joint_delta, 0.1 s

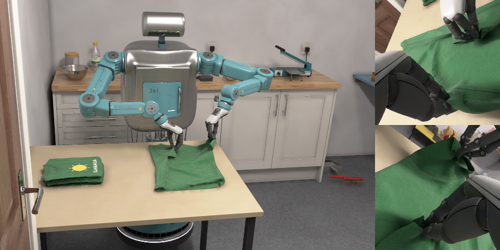R joints 68 29 -87 117 46 -53 23, 378 30 36, 2 6 -100, 36 93 6, 0, tips 16 37 126, 21 51 126, 4 48 126. L joints 74 68 -78 128 73 -53 5, 410 199 98, -3 5 -100, -56 82 6, 0, tips 14 -36 125, 21 -50 126, 4 -48 125. Torso joints 275. Base. Camera 2229 -354 856, -91 22 -35, 21 98 5

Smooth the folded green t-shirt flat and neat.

R494488507500479481529500t500514496i499492497m500496498 Lt501487496i500508497m500502499 B500500500
